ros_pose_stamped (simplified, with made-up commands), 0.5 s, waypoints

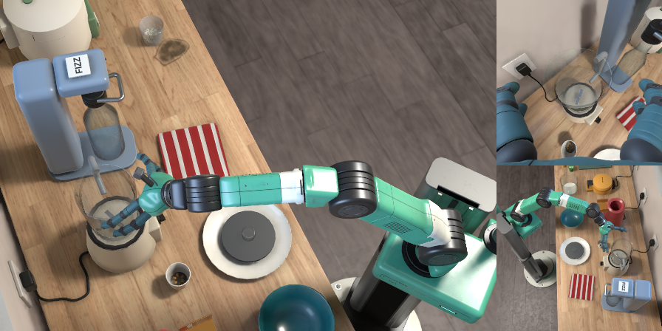R 366 -682 341, 9 -76 -64, -99 -12 0, 126, tips 19 -92 135, 18 92 135, -18 92 135, -18 -91 135. Camera 873 -166 1870, -41 -18 -89, -46 89 3
pose: {position: {x: 0.3663, y: -0.6821, z: 0.3410}, orientation: {x: 0.678, y: -0.601, z: 0.317, w: 0.280}}
gripper: {position: 0.1261}
thumb: {thumb_x: 0.0187, thumb_y: -0.0920, thumb_z: 0.1352}
index: {index_x: 0.0184, index_y: 0.0916, index_z: 0.1350}
middle: {middle_x: -0.0184, middle_y: 0.0915, middle_z: 0.1350}
ring: {ring_x: -0.0184, ring_y: -0.0912, ring_z: 0.1349}

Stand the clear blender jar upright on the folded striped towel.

pose: {position: {x: 0.3720, y: -0.7332, z: 0.2983}, orientation: {x: 0.681, y: -0.598, z: 0.317, w: 0.278}}
thumb: {thumb_x: 0.0182, thumb_y: -0.0919, thumb_z: 0.1350}
index: {index_x: 0.0184, index_y: 0.0911, index_z: 0.1348}
middle: {middle_x: -0.0184, middle_y: 0.0912, middle_z: 0.1345}
ring: {ring_x: -0.0184, ring_y: -0.0915, ring_z: 0.1347}
